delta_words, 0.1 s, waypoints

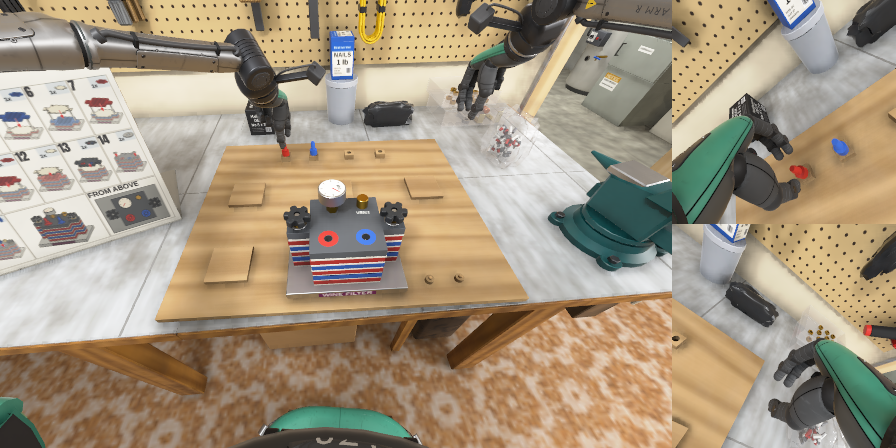R 287 249 554, 0 100 0, -6 0 100, 22, tips 15 28 125, 24 66 126, 6 66 125, -10 40 66, -21 39 60. L -127 318 560, -1 100 4, 6 4 -100, 32, tips 15 -23 124, 24 -70 126, 6 -70 125, -10 -40 66, -22 -39 59. Base. Head 3 44. Camera 394, 0 75 66, 100 0 0

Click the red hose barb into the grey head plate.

R down 1 away 1 cw 1 open 1t500500500i500500500m500499500r500500500l500500500 L left 1 down 14 away 1 tipaway 0 open 1t500500500i500500500m500500500r500500500l500500500 B500500500 E500499
